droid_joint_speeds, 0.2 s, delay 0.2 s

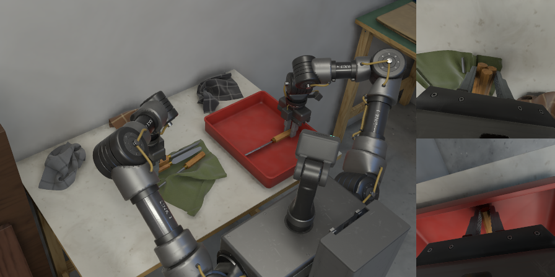R joints 144 50 -136 118 -74 28 60, 437 -392 19, 0 0 -100, -100 3 0, 19. L joints 128 8 -121 87 -67 39 77, 554 104 40, 0 0 -100, 100 0 0, 39. Torso joints 454. Base. Camera -388 659 1212, 56 -46 -69, -61 -79 3

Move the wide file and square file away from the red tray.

[0.00, 0.00, 0.00, 0.00, 0.00, 0.00, 0.00, 0.91, 0.00, 0.02, 0.01, 0.03, 0.01, -0.03, 0.02, 0.70, 0.000, 0.000, 0.000, 0.00]
